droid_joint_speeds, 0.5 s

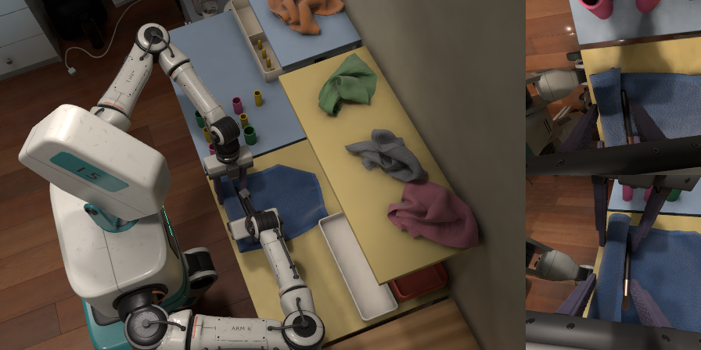R joints 82 25 -104 112 89 -48 -6, 318 63 28, -15 49 -86, 99 4 -16, 68. L joints 98 52 -118 125 -86 60 -19, 315 155 25, -14 -22 -96, 99 4 -16, 60. Torso joints 302. Base. Camera 267 -600 1515, 9 46 -88, 93 -35 -9

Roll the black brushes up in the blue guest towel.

[-0.03, -0.02, 0.05, -0.10, 0.20, -0.08, -0.13, 0.52, -0.02, -0.03, 0.04, -0.11, 0.19, 0.08, -0.12, 0.55, 0.000, 0.000, 0.000, 0.000]
